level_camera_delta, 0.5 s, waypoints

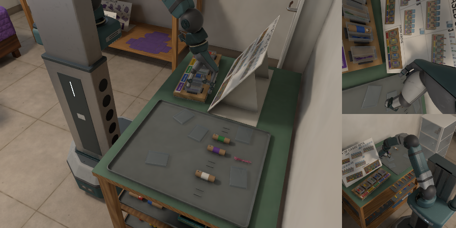R 106 572 762, -31 88 -37, 93 36 8, 47, tips 15 4 124, 15 89 125, 6 44 74. Base. Camera 694, 0 68 73, 100 0 0

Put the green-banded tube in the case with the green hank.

R571561347500560457499t500500500m500500500 B500500500
